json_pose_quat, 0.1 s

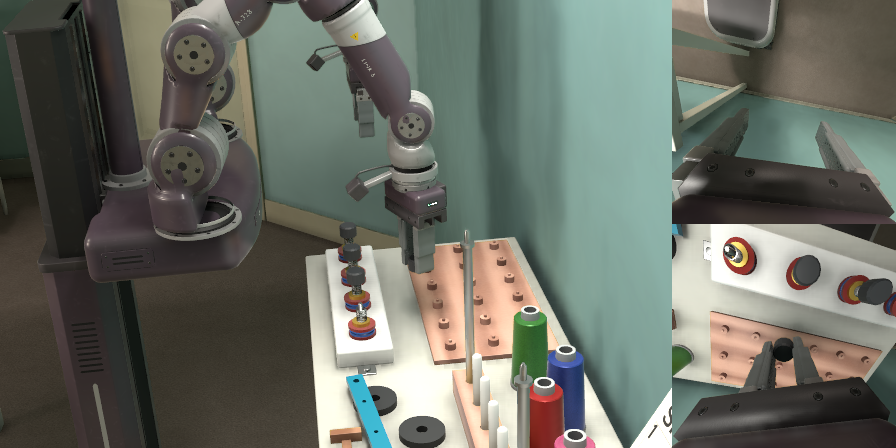R 380 -223 80, 0 1 -100, -40 92 1, 27. L 357 314 121, 0 0 -100, 0 100 0, 94. Base. Camera 198 -1622 776, 4 91 -41, 99 -8 -7
{"right": {"position": [0.380, -0.223, 0.080], "rotation": [0.002, -0.203, 0.979, 0.004], "gripper": 0.027}, "left": {"position": [0.357, 0.314, 0.121], "rotation": [0.001, 0.000, -1.000, 0.000], "gripper": 0.094}, "base": [0.000, 0.000, 0.000]}

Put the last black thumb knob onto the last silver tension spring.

{"right": {"position": [0.341, -0.255, 0.085], "rotation": [-0.002, -0.259, 0.966, 0.000], "gripper": 0.021}, "left": {"rotation": [0.000, 0.000, -1.000, -0.001]}}
